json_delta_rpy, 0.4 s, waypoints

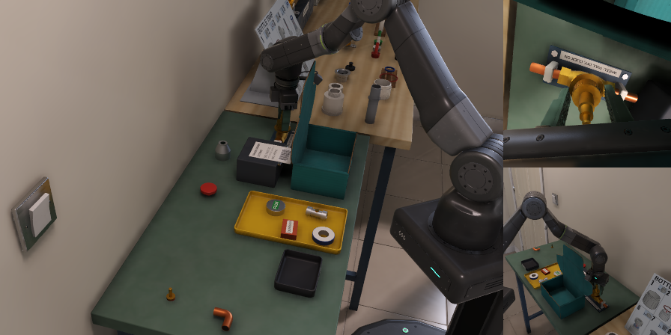R 270 -566 76, 0 0 -100, 23 97 0, 47. Base. Camera 902 676 887, -32 -75 -58, -93 37 4

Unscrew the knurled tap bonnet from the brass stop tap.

{"arm": {"position": {"x": -0.6, "y": 0.0, "z": -0.6}, "rotation": {"roll": 0.2, "pitch": 0.1, "yaw": -32.1}, "grip": 0.06}, "base": {"forward": 0.3, "left": 0.4, "turn_left": 0.0}}
